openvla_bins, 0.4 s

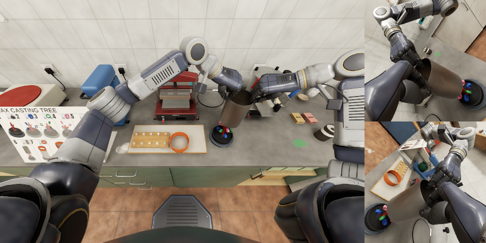R 281 -82 482, -19 34 92, -97 -22 -12, 0, tips 15 42 124, 17 53 125, 7 45 63, -10 43 56, -22 42 51. L 183 -97 488, 22 39 89, -96 -6 26, 0, tips 15 -40 124, 17 -51 125, 7 -45 63, -10 -43 56, -22 -41 51. Base. Head 0 53. Camera 640, 0 -60 -80

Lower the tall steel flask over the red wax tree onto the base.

128 138 141 128 127 128 0 128 128 128 128 128 128 128 128 128 128 128 128 128 128 128 128 138 141 128 127 129 0 128 128 128 128 128 128 128 128 128 128 128 128 128 128 128 128 128 128 128 128
